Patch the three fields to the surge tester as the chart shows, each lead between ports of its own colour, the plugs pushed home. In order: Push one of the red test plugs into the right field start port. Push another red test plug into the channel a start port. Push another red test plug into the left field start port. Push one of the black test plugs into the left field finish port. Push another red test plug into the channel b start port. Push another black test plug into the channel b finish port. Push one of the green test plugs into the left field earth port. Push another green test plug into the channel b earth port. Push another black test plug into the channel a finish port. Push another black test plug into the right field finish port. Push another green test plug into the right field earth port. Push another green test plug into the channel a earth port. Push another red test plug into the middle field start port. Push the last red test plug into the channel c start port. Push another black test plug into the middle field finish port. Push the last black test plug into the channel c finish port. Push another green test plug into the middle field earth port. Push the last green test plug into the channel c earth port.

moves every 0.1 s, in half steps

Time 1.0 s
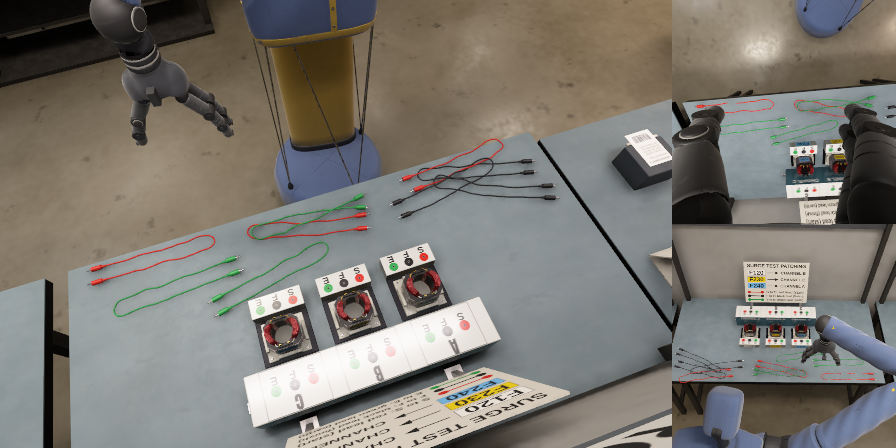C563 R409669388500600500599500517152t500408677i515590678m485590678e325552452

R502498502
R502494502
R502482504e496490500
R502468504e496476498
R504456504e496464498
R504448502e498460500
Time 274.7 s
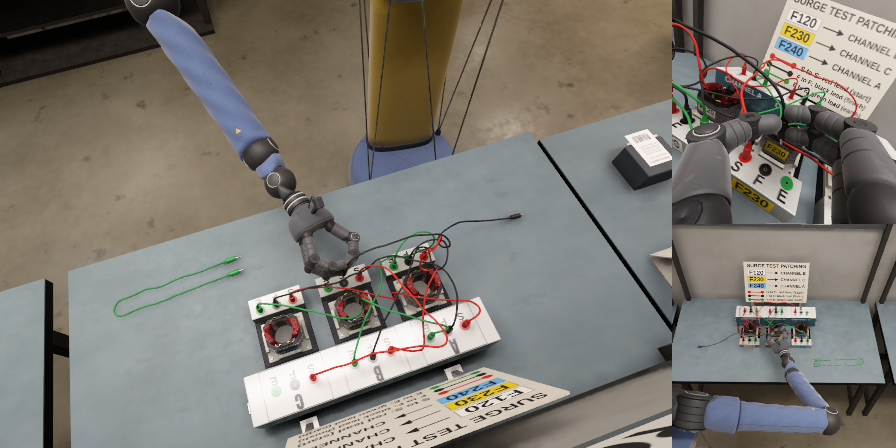C563 R492723330558511419423476441003t500486659i515509660m485512661e384650472

R492584501520518457500
R500556502512512473500
R502528502507508487500
hold
hold
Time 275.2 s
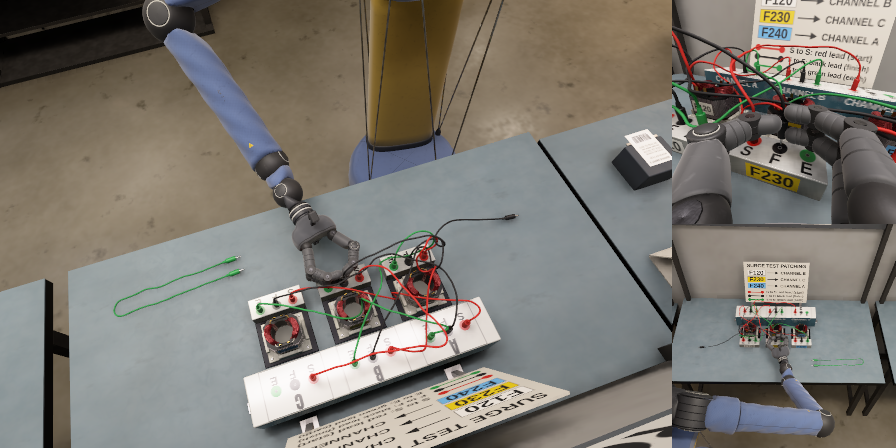C563 R491733330553508416416496446003t500486659i515509660m485512661e389661472

hold
hold
hold
R504494502
hold
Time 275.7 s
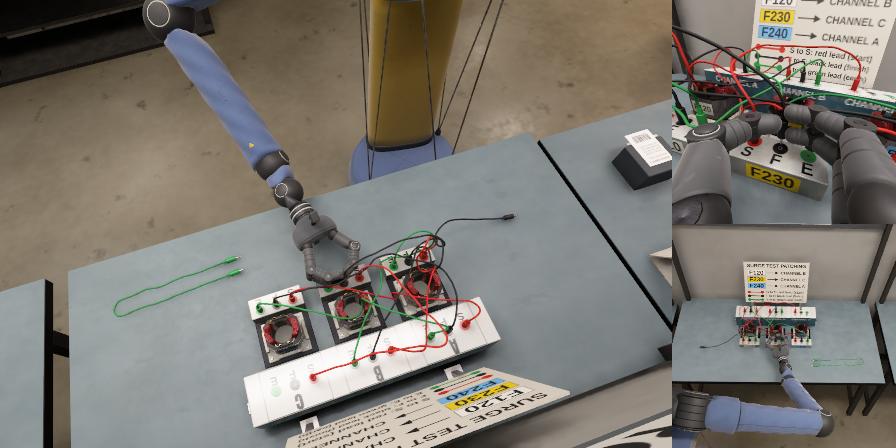C563 R491733330553508416416495446003t500486659i515509660m485512661e390661472

hold
hold
R500500502498498498500t500513492i500491495m500488494
R500502504498498496500t500514491i500490494
R500504504m500487493
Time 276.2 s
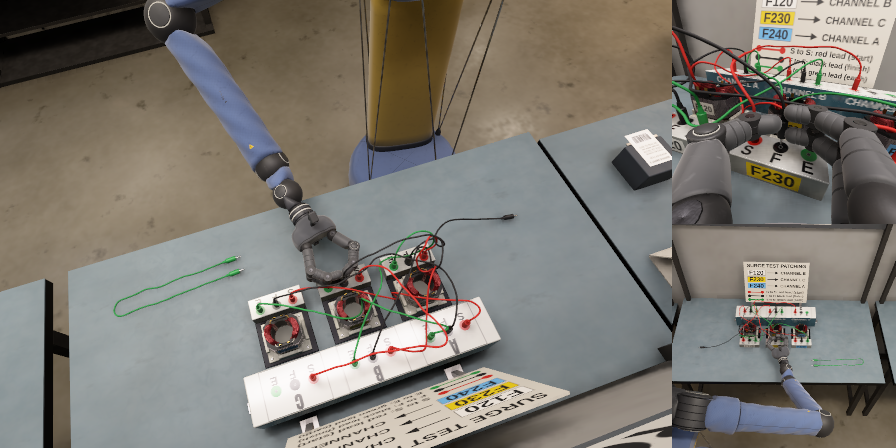C563 R491734330554507416416497446003t500486659i515509660m485512661e390662472

R502504502
R502504502
R502506502
R502506502
R502508504
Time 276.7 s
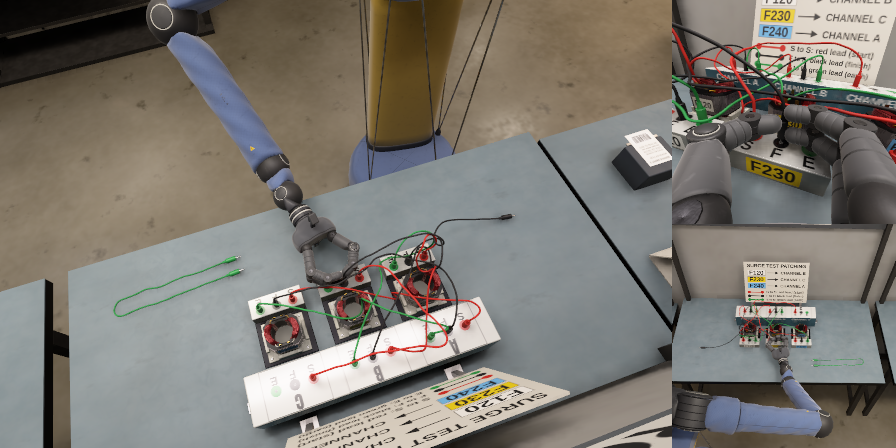C563 R491736330554507416416497446003t500486659i515509660m485512661e391664472

R502510502
R502516502
R502516502
R502518502
R502520504
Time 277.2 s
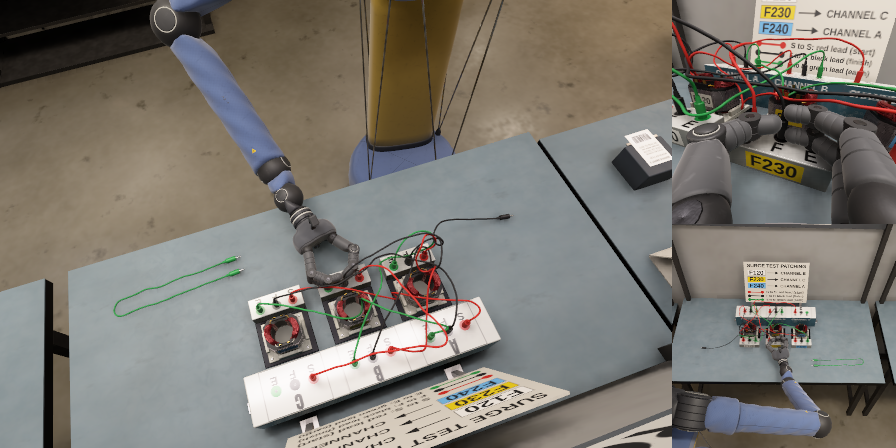C563 R491738330554507416416497446003t500486659i515509660m485512661e392666472

R502518502
hold
R500512504
R500506504
R502502504
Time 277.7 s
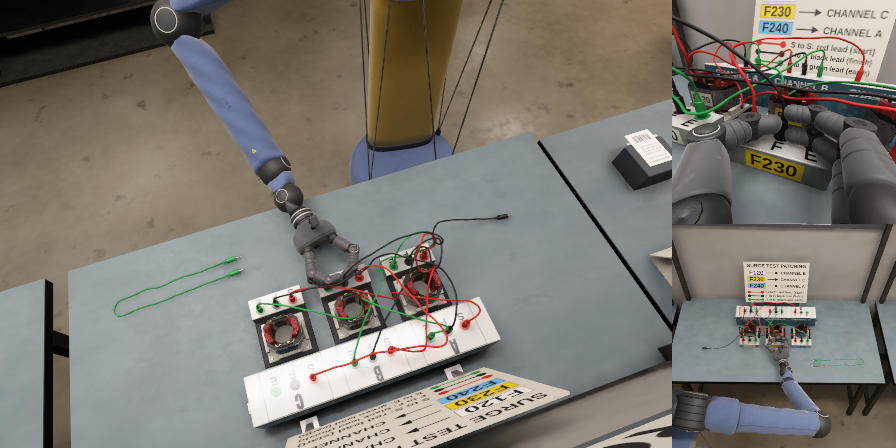C563 R491738330554507416416497446003t500486659i515509660m485512661e392666472

R502500504
hold
hold
hold
Rt500513492i500492495m500489494
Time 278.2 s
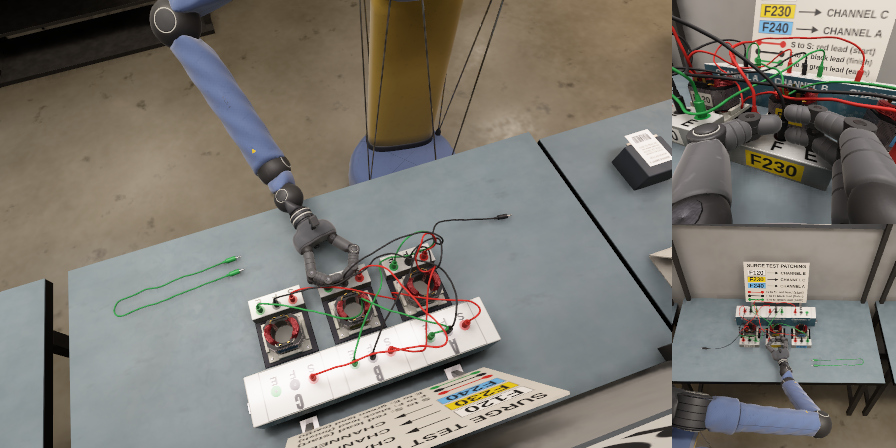C563 R491738330554507416416497446003t500486659i515509660m485512661e392666473

Rt500505496i500499498m500497497
Rt500496499i500508500m500505499
Rt500492499i500511500m500508499
Rt500491500i500511501m500509500
R500500502t500494501i500506501m500509501
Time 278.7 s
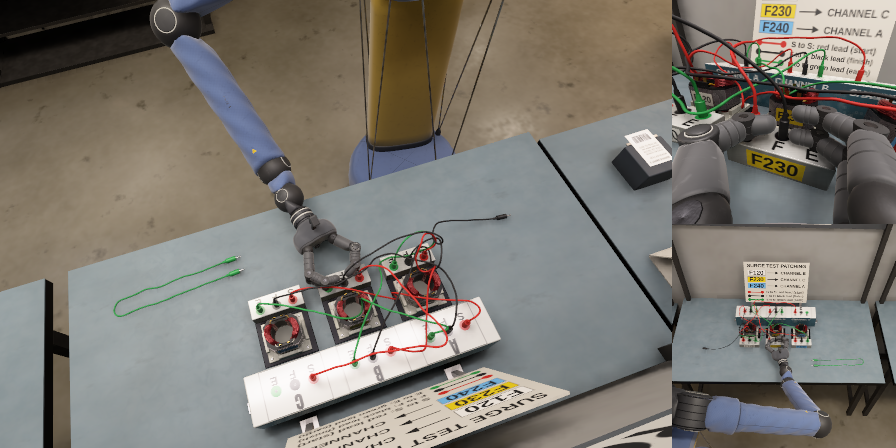C563 R491739330554507416416497446018t500478659i515520660m485518659e392666473

Rt500499500m500507501
Rm500506501
R498496506
R495492512e494490500
R488486521m500502501
